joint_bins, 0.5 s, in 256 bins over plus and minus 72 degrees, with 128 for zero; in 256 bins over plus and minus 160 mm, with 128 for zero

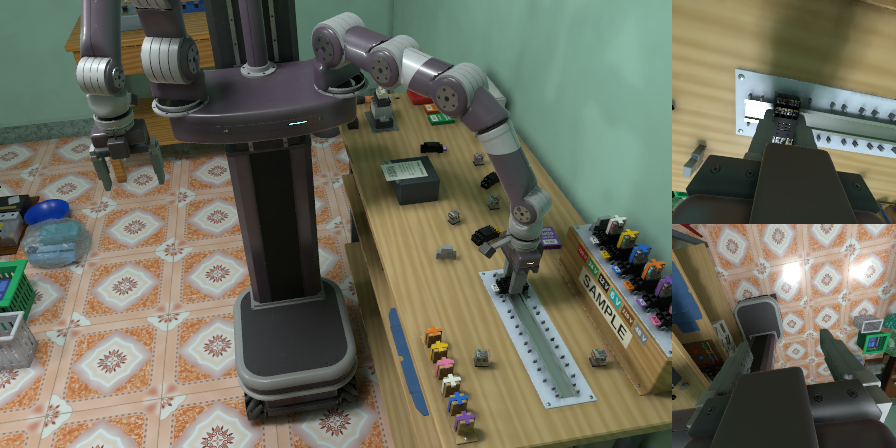R joints 20 -1 21 127 0 32 -20, 305 -278 324, 0 0 -100, 0 -100 0, 94. L joints 37 92 -10 60 0 38 52, 469 502 30, 0 0 -100, 100 -1 0, 28. Torso joints 841. Base. Camera 1293 -14 985, -75 11 -65, 17 99 -3

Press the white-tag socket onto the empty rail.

127 128 128 128 128 128 129 255 128 133 128 121 128 130 128 0 128 128 128 128
